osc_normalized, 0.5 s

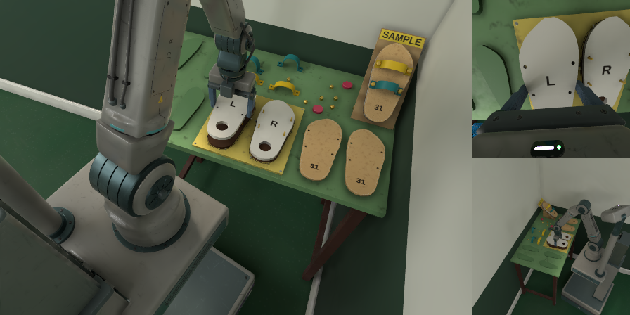R 430 41 62, 0 0 -100, 23 -97 0, 97. Base. Camera -94 -294 700, 50 29 -82, 55 -84 3

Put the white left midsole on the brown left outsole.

[0.008, -0.004, -0.060, -0.008, 0.012, 0.000, -0.61, 0.000, 0.000, 0.000]
